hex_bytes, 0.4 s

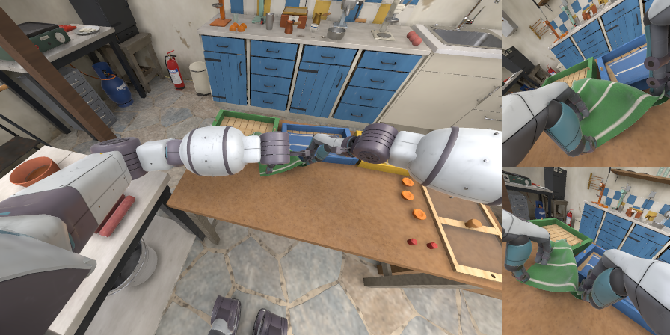R 232 533 415, -28 96 -3, -14 -1 99, 0, tips 20 55 152, 33 63 155, 6 60 154. L 64 563 421, 0 100 -1, 17 -1 -99, 46, tips 21 -24 154, 30 -91 155, 6 -91 154. Base. Head 15 54. Camera 596, 0 81 58, 100 0 0

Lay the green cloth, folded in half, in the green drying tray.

800800800800800800FFF8008008008008008008008008008108058718008008009C5800800800800800800800800800800800800800800
